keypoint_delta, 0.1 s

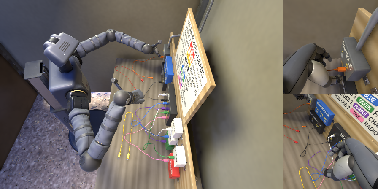R -11 754 475, -14 97 22, 83 0 56, 24, tips 15 20 125, 15 74 125, 7 43 74, -10 40 66, -21 39 60. L 184 875 1021, 61 79 11, 19 -1 -98, 30, tips 21 -14 125, 15 -74 125, 7 -44 74, -10 -40 66, -21 -39 59. Base. Camera 1116, 4 83 56, 100 -5 0

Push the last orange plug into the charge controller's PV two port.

R499499502504500502496500497t500500500i500500500m500500500r500500500l500501500 L447492498491505498496505488t495494500i500500500m500500500r500500500l500500500 B500500500
